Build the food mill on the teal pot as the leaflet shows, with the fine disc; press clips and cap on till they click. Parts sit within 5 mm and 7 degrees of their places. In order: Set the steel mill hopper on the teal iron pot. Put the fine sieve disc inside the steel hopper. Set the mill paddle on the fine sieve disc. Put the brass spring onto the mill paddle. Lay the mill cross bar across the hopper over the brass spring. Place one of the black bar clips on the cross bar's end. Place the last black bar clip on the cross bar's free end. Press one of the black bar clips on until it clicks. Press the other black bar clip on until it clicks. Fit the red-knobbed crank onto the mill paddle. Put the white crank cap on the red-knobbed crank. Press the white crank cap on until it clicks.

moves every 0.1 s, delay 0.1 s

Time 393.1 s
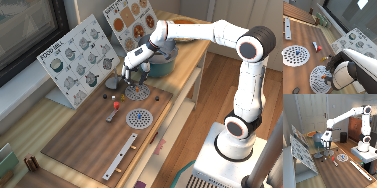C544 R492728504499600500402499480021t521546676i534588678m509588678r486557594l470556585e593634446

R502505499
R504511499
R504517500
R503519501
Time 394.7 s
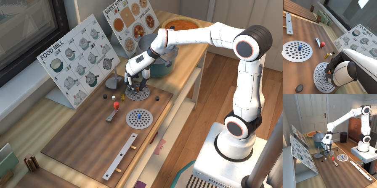C544 R494739504499600500402499480003t521553677i534576678m509578678r486557594l470556585e591634448

Rt501510497i499496499m499495498r500500496
Rr500500496l501501496
Rt500505499i499498500m500496499r500500496l501501496
Rr500500496
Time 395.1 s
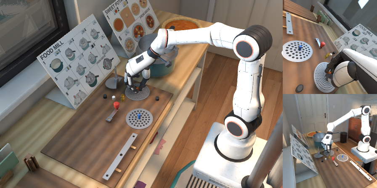C544 R494739504499600500402499480000t522555676i533576677m508578678r486557589l470556580e591634448

Rt500506498i499497499r500501496l500501497
R501498500t500507498i500496499m500496498r500501496l500501497
hold
Rr499501497l500501497
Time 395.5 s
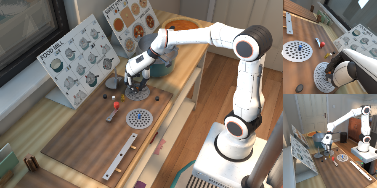C544 R494739504499600500402499480001t522555676i533576678m509578678r486557584l470558575e591634448

hold
Rr499502498l500501498
R501494500
R501486500
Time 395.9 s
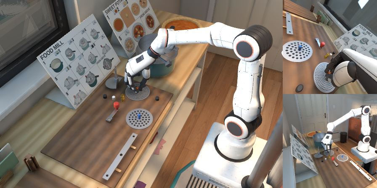C544 R494738504499600500402499480000t522555676i534575678m509578678r486559581l469559573e591634448

R501473501r500502499
R502460503500502500500
R504452506500504499500t500508498m499495498
R506449509500505499500t501509497i498496498
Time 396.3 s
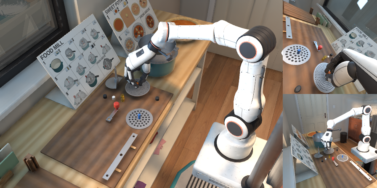C544 R494728505499600500402499481000t522555676i534575678m509577677r486561580l469559572e594634445

R507450514500507500500t501510497i498495498
R509451518500509500500m500496498
R511453522500510500500t501509497
R513458525500511499500t501509497
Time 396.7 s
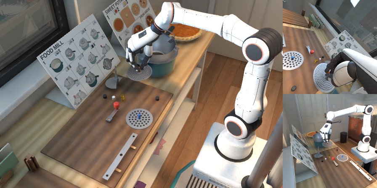C544 R497706510499600500400499492000t522557676i534577678m508576677r486561580l469559572e597633441

R515462531500513499500
R517466535500514500500
R519474539500513500500
R521482543500513499500
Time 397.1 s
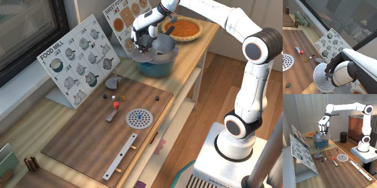C544 R503689523499600500401499510000t522557676i534577678m508576677r486561580l469559572e597633442

R521494544500513499500
R522507543501513500500
R520520540501512500500
R517532534501511500500
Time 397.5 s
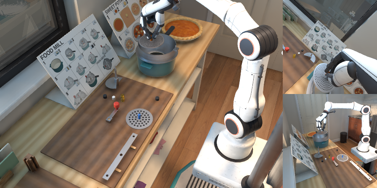C544 R512686542499600499405500530000t522557676i534577678m508576677r486561580l469559572e595634448

R513542527501509499500
R510547519501507500500
R506548512502506500500
R504546506502505500500
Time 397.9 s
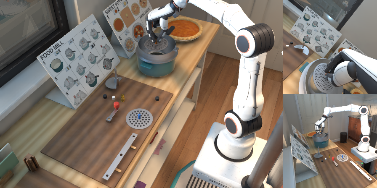C544 R518702555499600498410500543000t522557676i534577678m508576677r486561580l469559572e594635453

R502539502
R501529500501501500500
R500517499
hold
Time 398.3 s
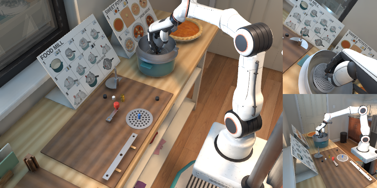C544 R519719557500600499412500547000t522557676i534577678m508576677r486561580l469559572e593635454

hold
R501499499
hold
R501501499500500502500
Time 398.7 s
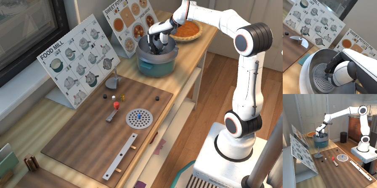C544 R519721557500600500412500547000t522557676i534577678m508576677r486561580l469559572e593635454

R502503498500500506500
R503504498501500507500
R503504498501500505500
R502504499
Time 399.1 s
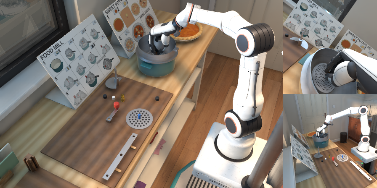C544 R519722556492600501412493547000t522557676i534577678m508576677r486561580l469559572e595635453

R501503499
R500501500
R500500499
hold
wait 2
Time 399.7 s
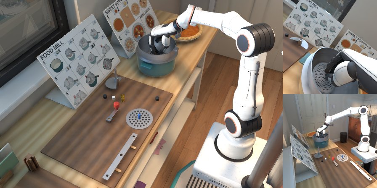C544 R520724556491600501412492547000t522557676i534577678m508576677r486561580l469559572e595635453

Rt501508498m500497499l500500501
Rt500502499i499499499m500501500r500498505l501498505
Rt500496501i500503500m501505501r500496512l501497510
Rt499494501i500505500m501506501r500498507l500499507
R500500500t499493501i500504500m501506501r500500503l500499503
Rt500496501i500503500m500504501r500500503l500500502
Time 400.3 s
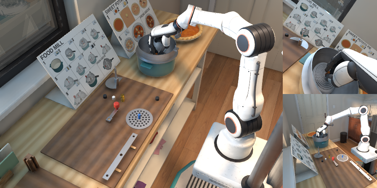C544 R520724556491600501412492547007t521553676i534581678m509581678r486558589l469557581e595635453

Rt500499500i500501500r500500503
Rm500499500r500500503l501500502
R501494499t500498500i500502500m500501500r500499502l501500502
R501486499r500499502
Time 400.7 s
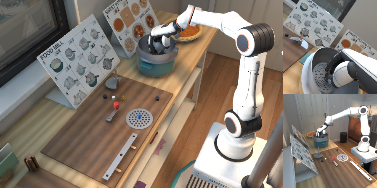C544 R520724556491600501412492547011t521551677i534583678m509583678r486558592l469556583e595635453

R499475499t500495500i500504500m500505500l500499501
R497465497t500492500i500508500m500508500
R490460491
R479459484i500504500m500504500l501500500
